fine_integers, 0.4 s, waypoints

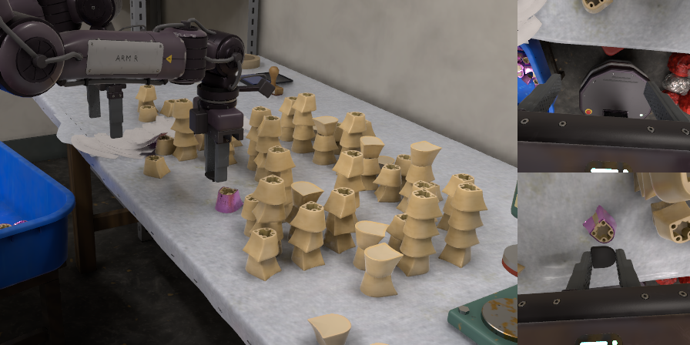R 564 -49 77, 0 0 -100, -6 -100 0, 31. L 425 125 133, 0 0 -100, 0 -100 0, 110. Camera 80 -965 527, 49 78 -40, 86 -51 4
56381,-4860,7714,-31396,938,66,3060,42540,12489,13271,31416,-7,-27,11000

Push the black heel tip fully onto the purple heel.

58251,-5520,7991,-29570,10419,-26,0,42534,12474,13268,31419,-7,-16,11000
